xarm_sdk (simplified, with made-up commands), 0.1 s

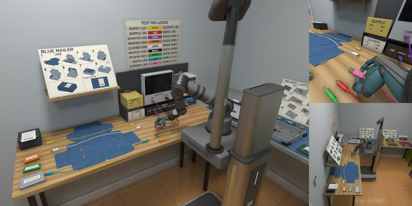R 417 198 28, -9 56 -82, 99 16 0, 4, tips 16 27 90, 16 49 92, 6 37 56. Base. Camera -619 847 753, 79 -47 -40, -52 -86 -1
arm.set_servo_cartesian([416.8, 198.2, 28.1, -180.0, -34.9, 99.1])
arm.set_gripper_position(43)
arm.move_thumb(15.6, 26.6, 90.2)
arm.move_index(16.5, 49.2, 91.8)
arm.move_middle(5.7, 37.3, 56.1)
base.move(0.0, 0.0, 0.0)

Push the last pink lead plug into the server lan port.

arm.set_servo_cartesian([387.7, 145.8, 43.8, -180.0, -34.8, 103.0])
arm.set_gripper_position(0)
arm.move_thumb(16.0, 39.6, 83.2)
arm.move_index(18.1, 35.2, 83.2)
arm.move_middle(5.7, 37.3, 54.0)
base.move(0.0, 0.2, 0.0)
